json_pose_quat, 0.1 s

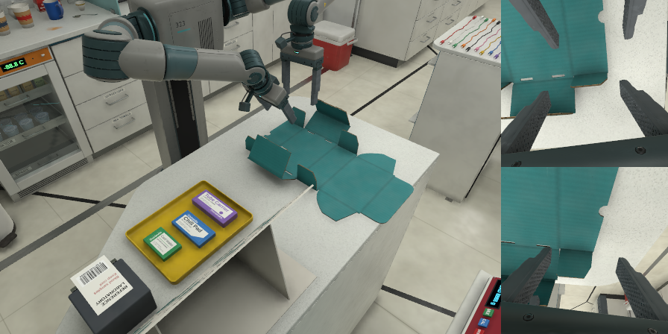R 542 20 84, -10 56 -83, -99 -9 5, 93. L 549 103 114, 7 -2 -100, -99 -11 -7, 99. Base. Camera 1212 -675 718, -57 48 -67, 66 75 -2
{"right": {"position": [0.542, 0.020, 0.084], "rotation": [0.179, -0.701, 0.649, 0.235], "gripper": 0.093}, "left": {"position": [0.549, 0.103, 0.114], "rotation": [0.017, -0.744, 0.667, -0.034], "gripper": 0.099}, "base": [0.000, 0.000, 0.000]}

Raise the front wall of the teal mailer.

{"right": {"position": [0.542, 0.031, 0.071], "rotation": [0.182, -0.697, 0.651, 0.237]}, "left": {"position": [0.549, 0.102, 0.102], "rotation": [0.019, -0.737, 0.675, -0.033]}}
